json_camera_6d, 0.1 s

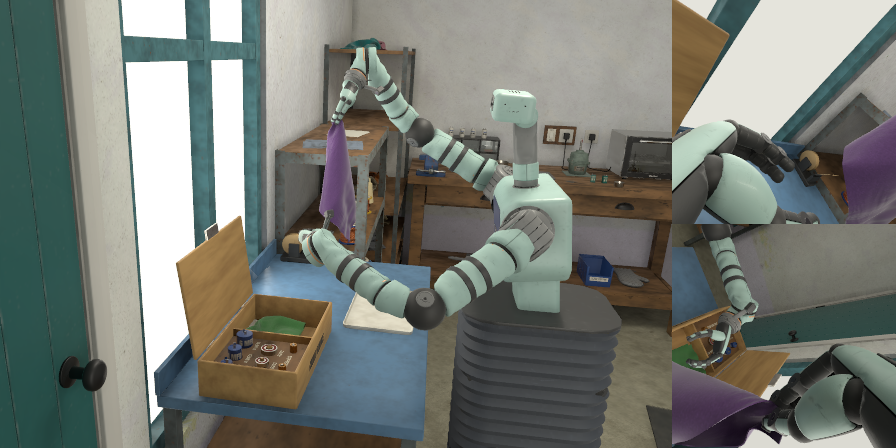R 0 -293 1653, -49 81 31, -13 28 -95, 0, tips 12 35 105, 19 41 105, 5 38 105. L -39 24 1588, 47 -12 88, 88 0 -47, 39, tips 13 -13 104, 18 -65 105, 3 -65 105. Base. Camera 758, 3 -96 -28
{"right": {"position": [0.000, -0.293, 1.653], "rotation": [0.860, 0.510, 0.027, -0.134, 0.277, -0.951], "gripper": 0.000, "thumb": [0.012, 0.035, 0.105], "index": [0.019, 0.041, 0.105], "middle": [0.005, 0.038, 0.105]}, "left": {"position": [-0.039, 0.024, 1.588], "rotation": [-0.058, -0.993, -0.100, 0.882, -0.004, -0.472], "gripper": 0.039, "thumb": [0.013, -0.013, 0.104], "index": [0.018, -0.065, 0.105], "middle": [0.003, -0.065, 0.105]}, "base": [0.000, 0.000, 0.000]}

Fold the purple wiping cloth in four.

{"right": {"position": [0.000, -0.294, 1.653], "rotation": [0.859, 0.511, 0.028, -0.134, 0.278, -0.951], "gripper": 0.000, "thumb": [0.015, 0.056, 0.095], "index": [0.016, 0.027, 0.099], "middle": [0.004, 0.032, 0.102]}, "left": {"position": [-0.030, 0.038, 1.600], "rotation": [-0.138, -0.976, -0.166, 0.884, -0.046, -0.465], "gripper": 0.039, "thumb": [0.013, -0.014, 0.104], "index": [0.018, -0.065, 0.105], "middle": [0.003, -0.065, 0.105]}, "base": [0.000, 0.000, 0.000]}
